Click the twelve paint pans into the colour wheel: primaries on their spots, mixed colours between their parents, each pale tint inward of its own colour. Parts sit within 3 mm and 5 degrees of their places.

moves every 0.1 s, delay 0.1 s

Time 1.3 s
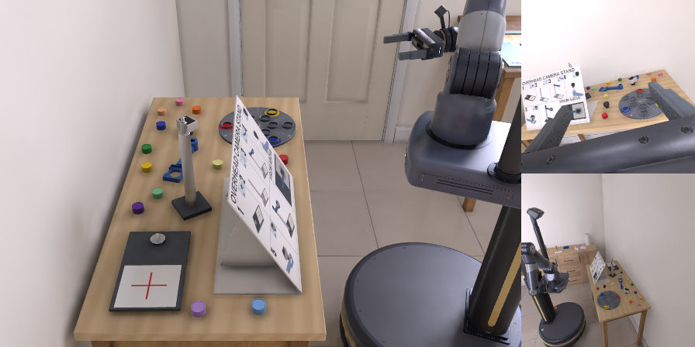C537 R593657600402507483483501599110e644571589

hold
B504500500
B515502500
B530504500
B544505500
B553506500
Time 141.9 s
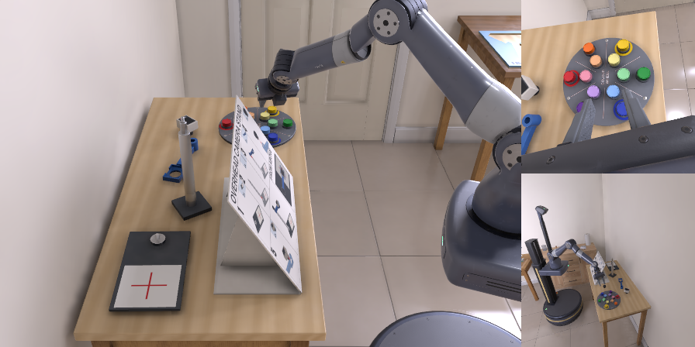C537 R507695590483578561596500527040e570600510

hold
hold
hold
hold
hold
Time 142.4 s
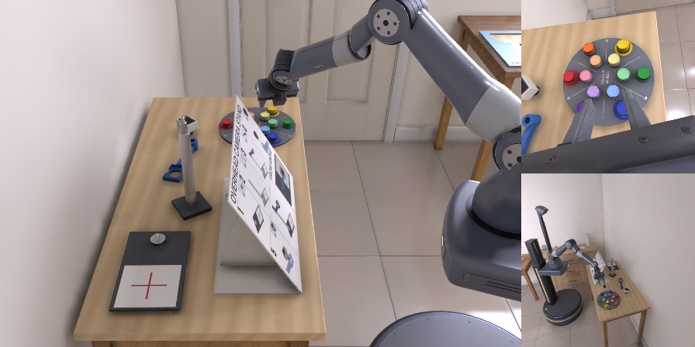C537 R507695590483578561596500527040e570600510

done
